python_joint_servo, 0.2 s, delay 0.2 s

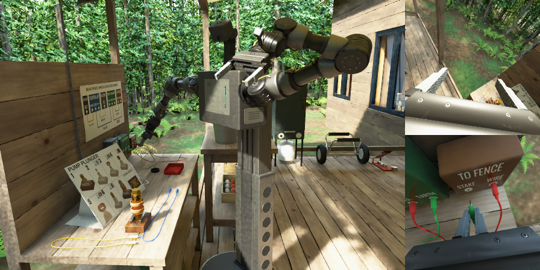R joints 50 96 -118 77 5 0 -60, 253 -834 931, 44 -32 -84, -59 -81 0, 11. L joints 39 111 13 144 -74 1 -16, 390 472 1437, 86 11 -50, 21 -97 15, 110. Torso joints 885. Base. Camera 937 1187 1471, -50 -83 -23, -85 52 -3
right.servo_j([0.880, 1.676, -2.052, 1.342, 0.089, -0.004, -1.040])
right.gripper.move(0.011)
left.servo_j([0.674, 1.937, 0.234, 2.512, -1.298, 0.019, -0.275])
left.gripper.move(0.110)
torso.move(0.885)
base.move(0.000, 0.000, 0.000)

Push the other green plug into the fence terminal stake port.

right.servo_j([0.886, 1.620, -2.034, 1.232, 0.062, 0.062, -1.014])
right.gripper.move(0.000)
left.servo_j([0.678, 1.935, 0.232, 2.512, -1.301, 0.020, -0.276])
base.move(0.000, 0.000, 0.001)
